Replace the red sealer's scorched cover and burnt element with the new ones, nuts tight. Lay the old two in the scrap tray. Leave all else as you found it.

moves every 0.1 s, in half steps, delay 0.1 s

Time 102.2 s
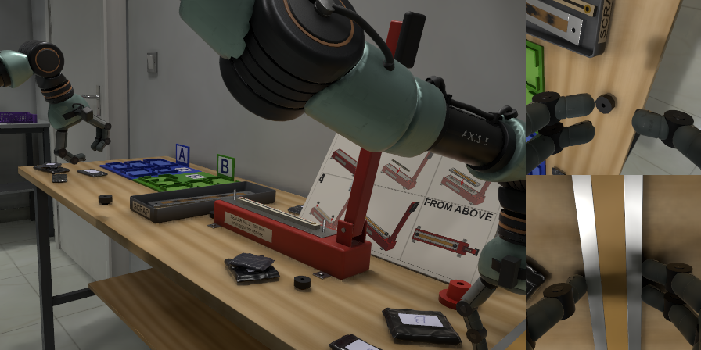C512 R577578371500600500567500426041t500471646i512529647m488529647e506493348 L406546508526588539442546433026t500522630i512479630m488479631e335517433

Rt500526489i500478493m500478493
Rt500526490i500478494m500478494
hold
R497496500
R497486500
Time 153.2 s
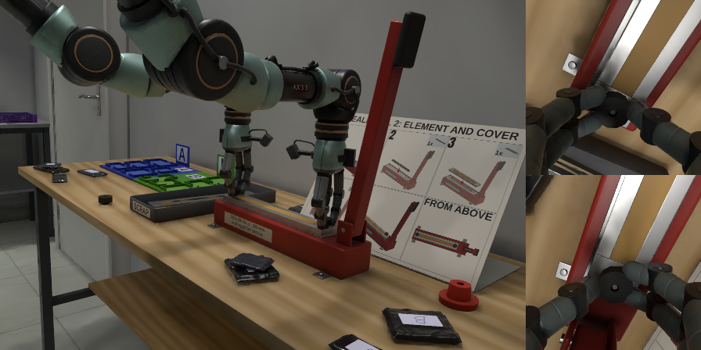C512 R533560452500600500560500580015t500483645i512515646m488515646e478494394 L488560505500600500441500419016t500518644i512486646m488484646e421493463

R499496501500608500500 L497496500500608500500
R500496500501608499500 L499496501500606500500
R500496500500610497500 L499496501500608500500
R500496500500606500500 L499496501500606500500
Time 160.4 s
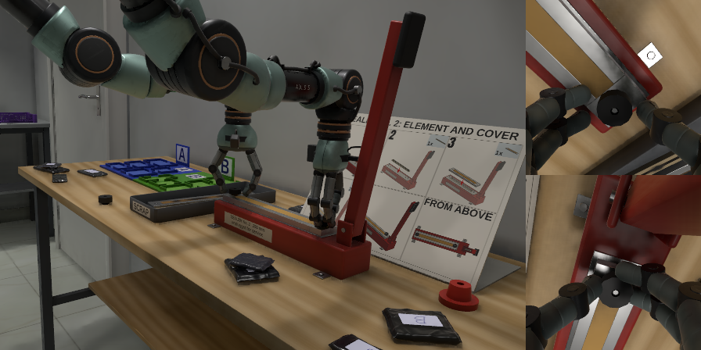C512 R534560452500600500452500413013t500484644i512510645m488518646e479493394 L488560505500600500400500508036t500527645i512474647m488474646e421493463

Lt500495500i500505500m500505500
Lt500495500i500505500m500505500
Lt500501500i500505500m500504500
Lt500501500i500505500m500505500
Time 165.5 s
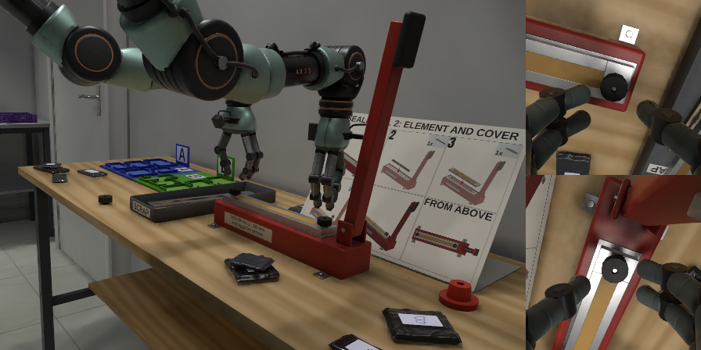C512 R534550452500600500456500410036t500473645i512526647m488526647e479493394 L489550506500600500420500561036t500527645i512474646m488474646e421492462

R499494499500412500500 L497494500500412500500
R499496499500392500500 L497496500500392500500
R499498499500386500500 L496496499500394500500i500499500m500499500
R497498497500388500500 L489494500501434496500
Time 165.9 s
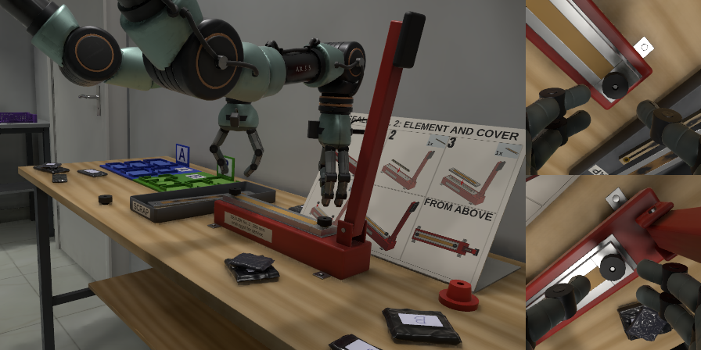C512 R534549452500600500529500404036t500473645i512526647m488526647e478493394 L489549506500600500400500492036t500527645i512474646m488474646e421492462

R497498497500390500500 L477492501503474491500t500503500i500497500m500497500
R497498497500388500500 L456486503507490487500
R497496500500390500500 L438480505509492484500t500504500i500497500m500497500
R496496499500396500500 L424480503511490480500t500504500i500496500m500496500
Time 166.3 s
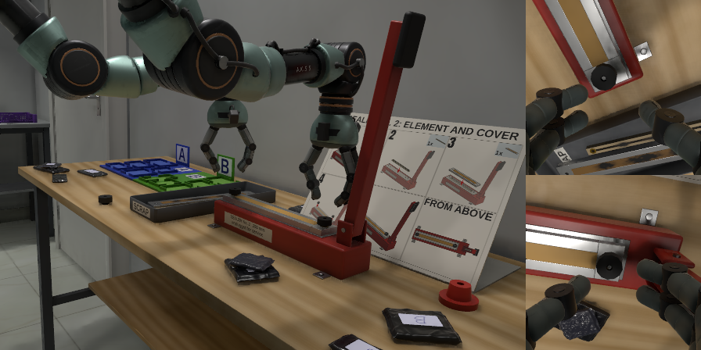C512 R534549452500600500585500447036t500473645i512526647m488526647e478493394 L483547507507600504403508479041t500530645i512472647m488472646e416499459

R497496497500400500500m500501500 L418482500511488477500t500502500i500498500m500498500
R493494496504426501500 L411486496512486476500t500505500i500494500m500494500
R487490496509466503500t500498501i500502500m500502500 L406492492512482476500t500502500i500498500m500498500
R473482488516490504500m500502500 L403498486511480477500t500508500i500492500m500492500
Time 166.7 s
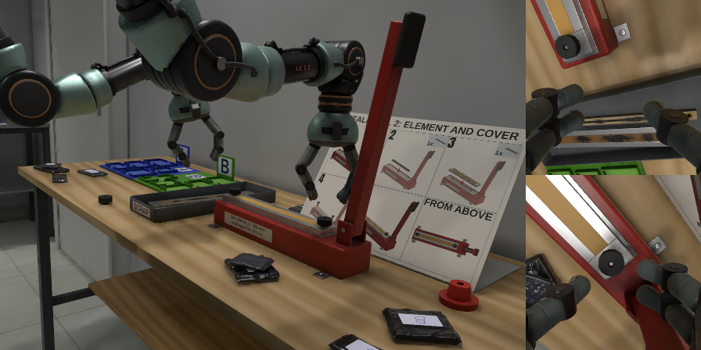C512 R532548452499600502600501506037t500473645i512527647m488527647e477495393 L463543507525596515409529470050t500534645i512467647m488467646e391515449

R457470482523494505500t500498500 L402502482511476477500t500502500i500498500m500498500
R447470466527490506500t500496500i500504500m500504500 L406504480508474480500t500509500i500491500m500491500
R445474451530488503500 L409508480507474484500m500493500
R448484432531486499500t500493500i500507500m500507500 L416508484505474489500
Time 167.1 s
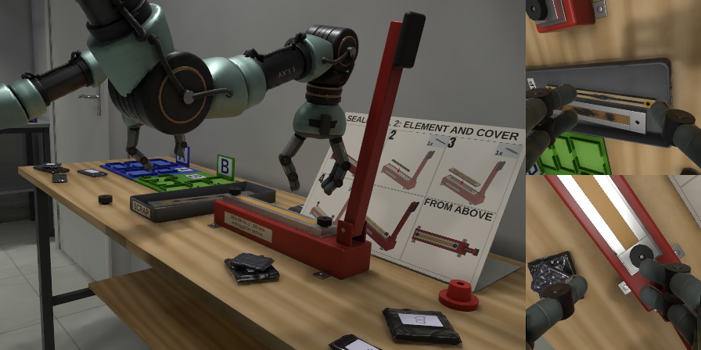C512 R522542446495598521599502513044t500469646i512530647m488530647e468507382 L443544503535590527422544456064t500542645i512460647m488460647e363519441

R456498412529484492500m500505500 L426506488503476494500
R467512398525482485500t500493500i500507500m500507500 L442502495501480499500
R478520392518484481500t500495500 L463498498500486500500
R489524391509484476500t500493500i500507500m500507500 L480498501501492501500
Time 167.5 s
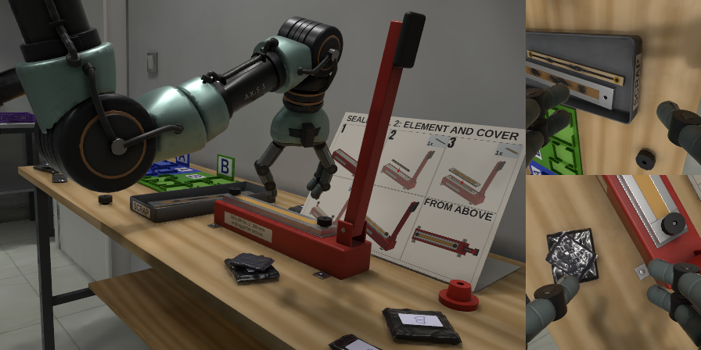C512 R515544426502592538596488524058t500462646i512537647m488537647e457518355 L430545502534588533430547446069t500544645i512458647m488457646e347517440

R498524397503482470500 L493498499501496501500
R503518409497482468500t500495500i500505500m500505500
R504512422490484466500
R505504439486484468500
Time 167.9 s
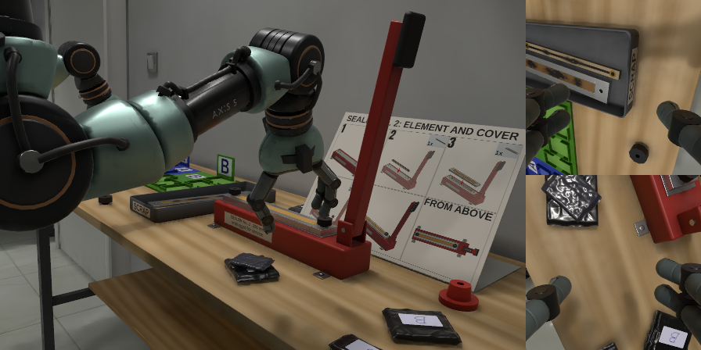C512 R516548406518591538587467537069t500456646i512542647m488542647e452517329 L429545502533588534431547445069t500544645i512458647m488457646e347517440

R506496456485484469500
R506490467483486471500
R505486477481488474500
R502486486484492479500
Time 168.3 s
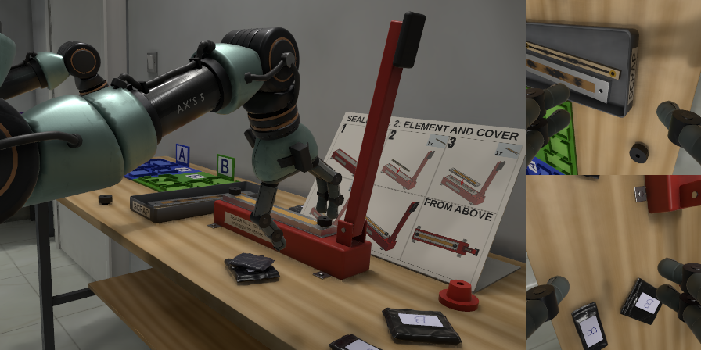C512 R517547399532589531575456549070t500456646i512543647m488543647e448516324 L429545502533588534431547445069t500544645i512458647m488457646e347517440

R500490492488494486500
hold
hold
R500498497499500499500 L499498499
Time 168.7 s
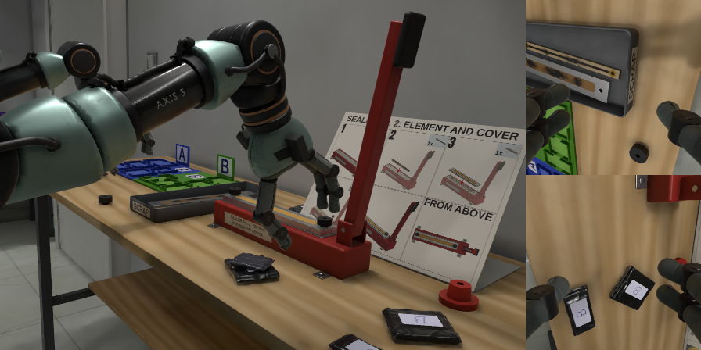C512 R518545397538589527569454555070t500456646i512543647m488543647e442518328 L429545502533588534431547445069t500544645i512458647m488457646e347517440

hold
hold
hold
hold
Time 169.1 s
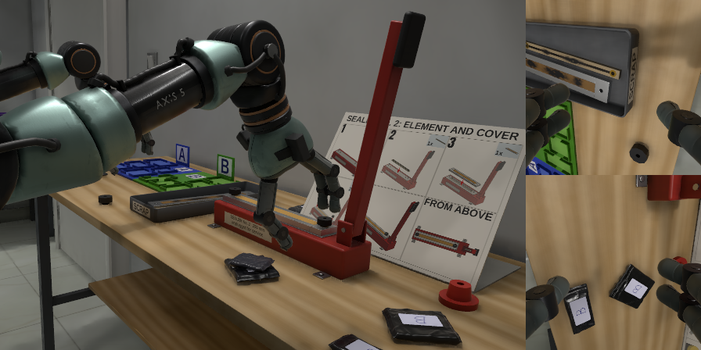C512 R518545397539589526569454556070t500456646i512543647m488543647e442518328 L429545502533588534431547445069t500544645i512458647m488457646e347517440

hold
hold
hold
hold
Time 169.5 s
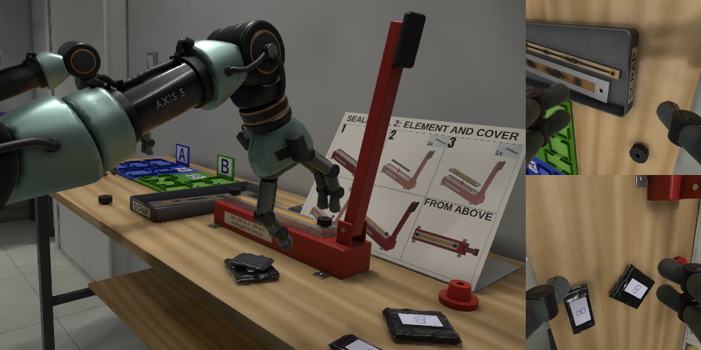C512 R518545397539589526569454556070t500456646i512543647m488543647e442518328 L429545502533588534431547445069t500544645i512458647m488457646e347517440

hold
hold
hold
hold
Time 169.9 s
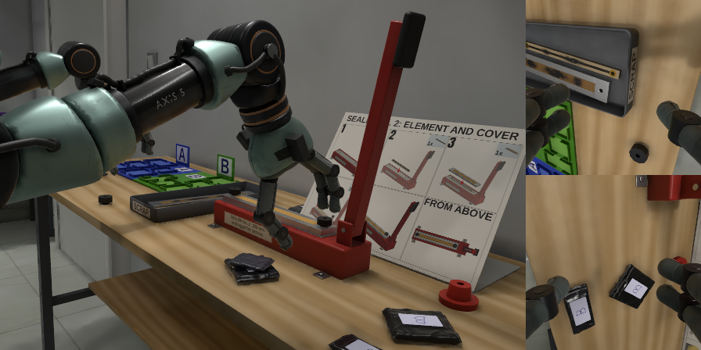C512 R518545397539589526569454556070t500456646i512543647m488543647e442518328 L429545502533588534431547445069t500544645i512458647m488457646e347517440

done
